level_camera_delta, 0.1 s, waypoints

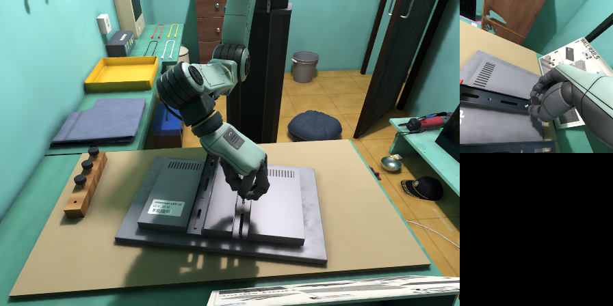R 26 469 463, 1 100 -1, 89 -1 -46, 18, tips 20 37 148, 31 74 150, 8 75 149, -13 52 67. Base. Camera 595, -1 62 78, 100 1 0

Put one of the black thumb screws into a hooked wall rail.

R500498500501500500485t502511497i499492498m500495498r500500500 B500500499
